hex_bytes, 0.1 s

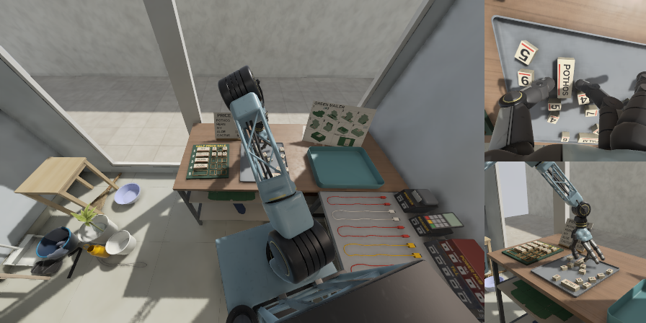R 113 865 819, 3 100 0, 99 -3 10, 39, tips 0 -32 176, 30 124 157, 0 30 178, -30 125 156. Camera 908, 0 78 62, 100 0 0

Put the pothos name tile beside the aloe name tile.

8047FF824800800800CAB8008008008007E08218007EB7FA8007D9821
